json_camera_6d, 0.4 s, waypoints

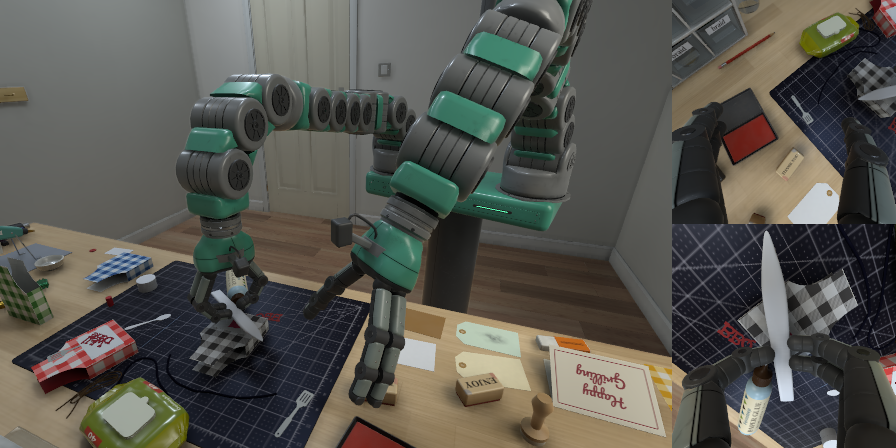R -175 149 581, -1 94 35, -79 21 -58, 12, tips 0 -18 130, 12 11 131, -12 12 130. L 1 135 392, -49 87 7, -42 -31 85, 126, tips 0 75 146, 12 -74 147, -12 -74 147. Camera 1171, -1 -92 -40
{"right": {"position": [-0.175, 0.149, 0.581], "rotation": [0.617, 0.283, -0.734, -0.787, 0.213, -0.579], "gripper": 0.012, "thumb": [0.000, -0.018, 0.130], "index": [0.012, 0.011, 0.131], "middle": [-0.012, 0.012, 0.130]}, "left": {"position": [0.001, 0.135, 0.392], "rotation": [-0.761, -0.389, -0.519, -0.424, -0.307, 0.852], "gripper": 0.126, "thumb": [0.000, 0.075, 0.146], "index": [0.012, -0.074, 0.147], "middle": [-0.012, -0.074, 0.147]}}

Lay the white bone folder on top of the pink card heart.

{"right": {"position": [-0.176, 0.164, 0.588], "rotation": [0.613, 0.284, -0.737, -0.790, 0.213, -0.575], "gripper": 0.000, "thumb": [0.000, -0.011, 0.126], "index": [0.012, 0.006, 0.128], "middle": [-0.012, 0.008, 0.128]}, "left": {"position": [0.001, 0.135, 0.392], "rotation": [-0.762, -0.387, -0.520, -0.424, -0.310, 0.851], "gripper": 0.126, "thumb": [0.000, 0.074, 0.146], "index": [0.012, -0.074, 0.147], "middle": [-0.012, -0.074, 0.147]}}
